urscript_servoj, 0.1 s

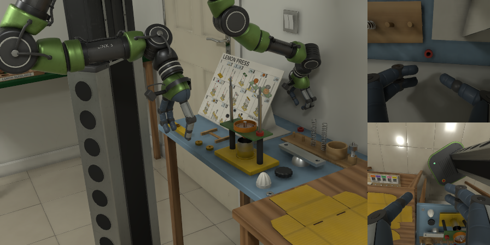R joints -50 -42 133 -39 -81 -102, 220 -160 281, 0 0 -100, -91 42 0, 60, tips 0 -39 145, 12 37 146, -12 38 147. L joints 43 15 53 -42 -75 -63, 361 585 103, 7 10 -99, -81 59 0, 36, tips 0 27 129, 12 -26 131, -12 -26 130. Torso joints 837. Base. Camera 764 -1101 732, -45 81 -37, 88 47 -7
servoj([-0.8800, -0.7413, 2.3257, -0.6815, -1.4193, -1.7741]) # right
rq_move(134) # right
set_thumb([0.000, -0.039, 0.145]) # right
set_index([0.012, 0.037, 0.146]) # right
set_middle([-0.012, 0.038, 0.147]) # right
servoj([0.7527, 0.2656, 0.9239, -0.7370, -1.3060, -1.0947]) # left
rq_move(183) # left
set_thumb([0.000, 0.027, 0.129]) # left
set_index([0.012, -0.026, 0.131]) # left
set_middle([-0.012, -0.026, 0.130]) # left
set_torso([0.837])
set_base([0.000, 0.000, 0.0000])

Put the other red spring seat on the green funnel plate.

servoj([-0.8809, -0.7405, 2.3201, -0.6821, -1.4162, -1.7703]) # right
rq_move(133) # right
set_thumb([0.000, -0.040, 0.146]) # right
servoj([0.7520, 0.2703, 0.9119, -0.7388, -1.3010, -1.0903]) # left
set_thumb([0.000, 0.027, 0.130]) # left
set_middle([-0.012, -0.026, 0.131]) # left
set_torso([0.836])
